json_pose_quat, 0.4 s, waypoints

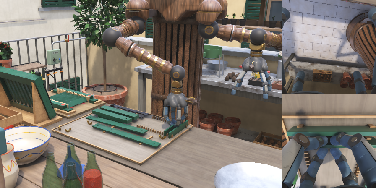R 541 180 48, 0 0 -100, 51 -86 0, 16, tips 0 -17 179, 18 0 179, -1 18 179, -18 1 179. L 395 550 244, 0 0 -100, 63 -77 0, 195, tips 0 110 179, 110 0 179, 0 -110 179, -110 0 179. Base. Camera 2086 582 728, -89 -35 -31, -37 93 1
{"right": {"position": [0.541, 0.180, 0.048], "rotation": [0.000, -0.964, -0.267, 0.001], "gripper": 0.016, "thumb": [0.000, -0.017, 0.179], "index": [0.018, 0.000, 0.179], "middle": [-0.001, 0.018, 0.179], "ring": [-0.018, 0.001, 0.179]}, "left": {"position": [0.395, 0.550, 0.244], "rotation": [0.001, -0.942, -0.337, 0.001], "gripper": 0.195, "thumb": [0.000, 0.110, 0.179], "index": [0.110, 0.000, 0.179], "middle": [0.000, -0.110, 0.179], "ring": [-0.110, 0.000, 0.179]}, "base": [0.000, 0.000, 0.000]}

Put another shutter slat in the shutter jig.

{"right": {"position": [0.541, 0.178, 0.062], "gripper": 0.000, "thumb": [0.000, -0.009, 0.174], "index": [0.005, 0.001, 0.172], "middle": [0.000, 0.006, 0.172], "ring": [-0.005, -0.001, 0.171]}}
